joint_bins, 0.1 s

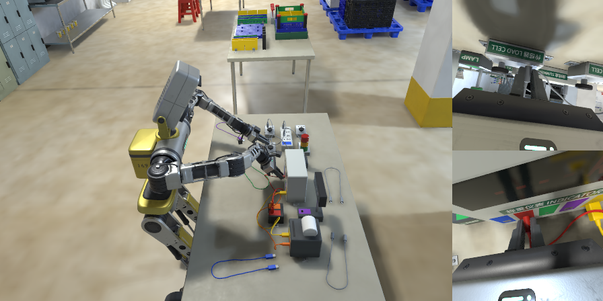R joints 88 -14 -116 63 59 -63 -86, 543 122 49, 61 0 -80, 1 -100 0, 12. L joints 3 83 -32 110 -164 25 -111, 477 419 49, 81 0 -59, 1 100 0, 13. Torso joints 391. Base. Camera 442 -1187 1208, -10 79 -60, 99 8 -7

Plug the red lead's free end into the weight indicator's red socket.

127 127 128 125 129 129 126 0 128 128 128 128 129 128 127 0 128 128 128 128
